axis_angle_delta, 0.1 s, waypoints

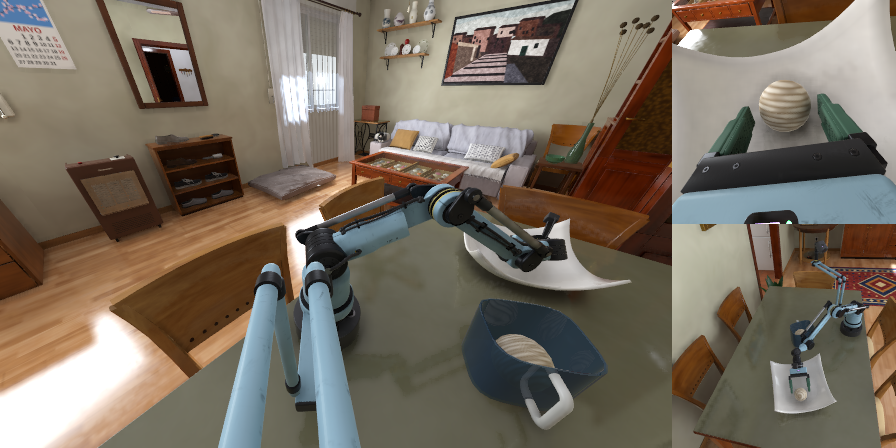R 625 211 796, 40 75 -52, 88 -47 0, 86. Camera 4 -350 1235, 4 86 -52, 100 -5 0

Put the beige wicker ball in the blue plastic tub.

position: 0.6 1.2 -0.9; rotation: 0.44 -0.06 -0.90 0.2
